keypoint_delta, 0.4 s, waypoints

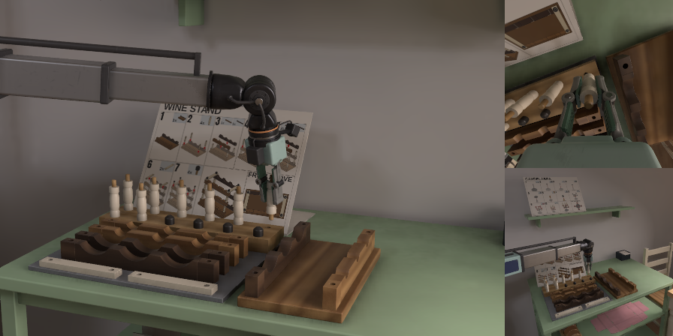R 47 422 1529, 13 98 16, 77 0 -64, 20. Camera 1336, 0 23 97, 100 -1 0

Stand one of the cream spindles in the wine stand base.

R637466446519500486486500511
